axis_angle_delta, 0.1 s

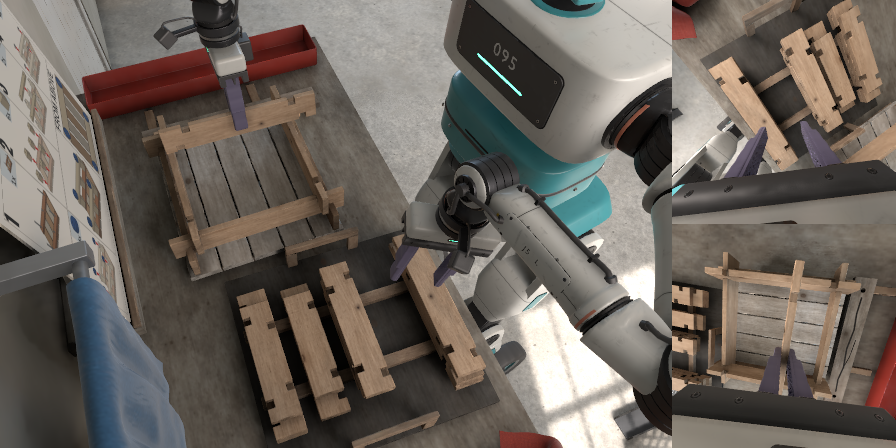R 463 -284 980, 2 13 -99, -15 -98 -13, 11. L 337 124 929, 16 -11 -98, 83 -53 20, 62. Base. Camera 658 411 1709, -27 -47 -84, -87 49 1

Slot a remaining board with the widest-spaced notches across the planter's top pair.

right position: 0.5 -4.2 -0.1; rotation: -0.98 0.16 0.12 4.3; gripper: 0.0
left position: -1.5 2.0 -1.2; rotation: 0.20 0.43 0.88 13.7
base: 0.0 0.0 0.0
